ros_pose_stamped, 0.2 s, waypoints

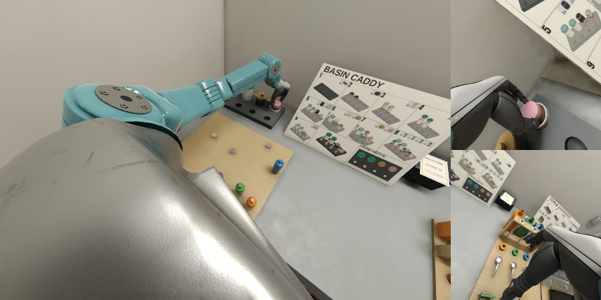R 461 -371 201, 1 0 -100, 100 0 1, 96, tips 15 -12 123, 21 106 124, 4 106 125. L 656 419 66, 0 1 -100, -100 1 0, 22, tips 15 -22 125, 15 -72 125, 7 -45 63. Base. Camera 106 59 537, 32 47 -82, 83 -56 0
right_pose: {position: {x: 0.4612, y: -0.3708, z: 0.2014}, orientation: {x: 0.707, y: 0.708, z: 0.002, w: 0.005}}
right_gripper: {position: 0.0960}
right_thumb: {thumb_x: 0.0150, thumb_y: -0.0120, thumb_z: 0.1231}
right_index: {index_x: 0.0212, index_y: 0.1056, index_z: 0.1243}
right_middle: {middle_x: 0.0040, middle_y: 0.1063, middle_z: 0.1253}
left_pose: {position: {x: 0.6556, y: 0.4192, z: 0.0657}, orientation: {x: -0.704, y: 0.710, z: 0.001, w: 0.003}}
left_gripper: {position: 0.0216}
left_thumb: {thumb_x: 0.0147, thumb_y: -0.0218, thumb_z: 0.1247}
left_index: {index_x: 0.0152, index_y: -0.0719, index_z: 0.1252}
left_middle: {middle_x: 0.0065, middle_y: -0.0447, middle_z: 0.0626}
base: {forward: 0.0000, left: 0.0000, turn_left: 0.000}

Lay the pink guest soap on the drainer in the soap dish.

right_pose: {position: {x: 0.4611, y: -0.3707, z: 0.2017}, orientation: {x: 0.707, y: 0.708, z: 0.002, w: 0.005}}
left_pose: {position: {x: 0.6548, y: 0.4198, z: 0.0621}, orientation: {x: -0.704, y: 0.710, z: 0.002, w: 0.003}}
left_gripper: {position: 0.0060}
left_thumb: {thumb_x: 0.0162, thumb_y: -0.0304, thumb_z: 0.1227}
left_index: {index_x: 0.0161, index_y: -0.0635, index_z: 0.1236}
left_middle: {middle_x: 0.0066, middle_y: -0.0448, middle_z: 0.0627}
